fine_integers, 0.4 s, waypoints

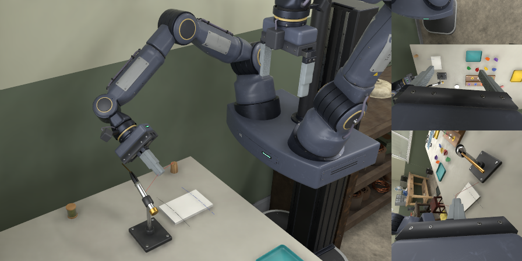R 544 54 909, -29 78 -55, 62 -28 -73, 0. L 351 276 1210, 0 0 -100, 0 100 0, 110. Camera 926 882 1567, -44 -74 -51, -86 51 0
54428,5389,90862,-19554,-8984,-867,0,35062,27567,121029,10,-31391,7,11000

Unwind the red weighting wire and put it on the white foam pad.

51133,7129,89639,-20415,-15306,-1288,31,35063,27570,121031,11,-31402,2,11000
